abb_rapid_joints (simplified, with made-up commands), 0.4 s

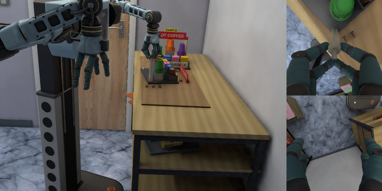R joints -49 80 75 124 99 -115 -63, 318 -412 308, 0 0 -100, 0 100 0, 112, tips 19 -66 131, 19 66 131, -19 66 131, -19 -66 131. L joints 82 120 -89 144 -92 84 11, 244 388 176, -1 0 -100, 98 -22 -1, 16, tips 18 17 130, 19 -16 131, -19 -5 127, -19 6 127. Torso joints 778. Base. Camera 750 -1176 619, -30 87 -39, 94 35 6
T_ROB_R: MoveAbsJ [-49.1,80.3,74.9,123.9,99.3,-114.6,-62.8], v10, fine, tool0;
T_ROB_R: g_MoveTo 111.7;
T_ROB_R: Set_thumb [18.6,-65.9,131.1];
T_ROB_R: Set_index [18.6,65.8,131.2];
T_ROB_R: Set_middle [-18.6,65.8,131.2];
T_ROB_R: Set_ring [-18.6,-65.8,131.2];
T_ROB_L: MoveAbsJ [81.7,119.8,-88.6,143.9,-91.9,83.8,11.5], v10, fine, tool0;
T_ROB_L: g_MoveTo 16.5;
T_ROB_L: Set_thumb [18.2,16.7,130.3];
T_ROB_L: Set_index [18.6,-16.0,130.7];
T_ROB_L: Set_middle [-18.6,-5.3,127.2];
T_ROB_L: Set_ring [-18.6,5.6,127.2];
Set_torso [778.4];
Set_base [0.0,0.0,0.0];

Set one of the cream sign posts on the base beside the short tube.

T_ROB_R: Set_thumb [18.6,-65.8,131.2];
T_ROB_R: Set_index [18.6,65.7,131.2];
T_ROB_R: Set_middle [-18.6,65.7,131.2];
T_ROB_R: Set_ring [-18.6,-65.7,131.2];
T_ROB_L: MoveAbsJ [81.7,119.8,-88.6,143.8,-91.8,83.8,11.3], v10, fine, tool0;
T_ROB_L: g_MoveTo 26.0;
T_ROB_L: Set_thumb [18.1,22.4,130.6];
T_ROB_L: Set_index [18.6,-21.4,131.0];
T_ROB_L: Set_middle [-18.6,-11.2,127.6];
T_ROB_L: Set_ring [-18.6,11.6,127.6];
Set_base [0.0,0.1,0.0];
